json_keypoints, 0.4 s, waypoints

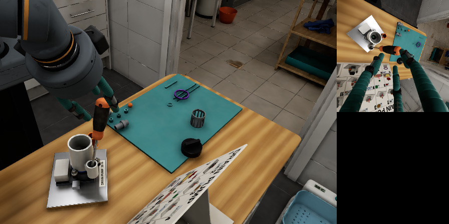R 489 80 286, -22 44 -87, -82 41 41, 55. Base. Camera 880 -180 672, -47 60 -65, 74 67 8
{"arm": {"points": [514.8, 26.9, 390.6, 519.7, 64.1, 270.6, 458.2, 95.1, 301.3]}, "base": [0.0, 0.0, 0.000]}

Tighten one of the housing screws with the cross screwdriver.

{"arm": {"points": [491.9, 93.0, 420.8, 516.6, 109.3, 298.6, 442.3, 98.9, 305.4]}, "base": [0.0, -0.7, 0.000]}
